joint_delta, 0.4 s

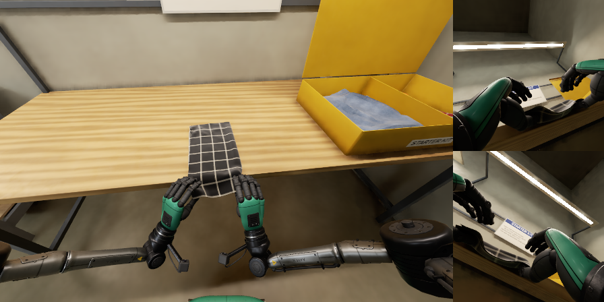R joints 54 31 -113 92 -86 -97 129, 458 -34 828, 97 24 -7, 7 1 100, 39, tips 15 19 124, 21 74 125, 4 74 125, -12 74 122, -28 76 109. L joints 49 47 -105 91 -110 -86 155, 442 91 830, 83 -56 -1, 0 1 -100, 39, tips 15 -20 125, 21 -74 125, 5 -74 125, -12 -74 122, -28 -76 109. Torso joints 226. Base. Head 0 36. Camera 151 0 1280, 72 0 -70, 0 -100 0

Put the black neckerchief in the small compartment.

R496495500489499499505488t500506500i500493500m500495500r500493500l500493500 L497493501487500497505486t501487498i500507499m500505499r500507500l500507500 B500500500
